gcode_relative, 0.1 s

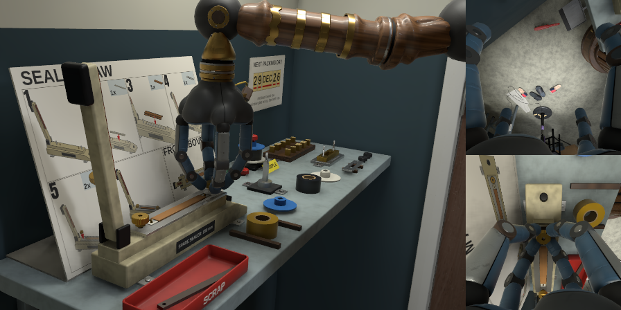R 544 -102 86, 0 0 -100, -53 85 0, 20, tips 0 -19 179, 19 1 179, 0 21 180, -21 0 179. L 679 409 285, 0 0 -100, 0 -100 0, 195, tips 0 110 179, 110 0 179, 0 -110 179, -110 0 179. Base. Camera 270 694 365, 28 -92 -26, -95 -30 5

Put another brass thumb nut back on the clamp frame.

T1 G91 G1 X-0.2 Y0.0 Z0.6 A0.0 B0.0 C0.0 S21.8
T1 M100 (thumb) 0.0 -1.1 0.2
T1 M100 (index) 1.5 0.0 0.3
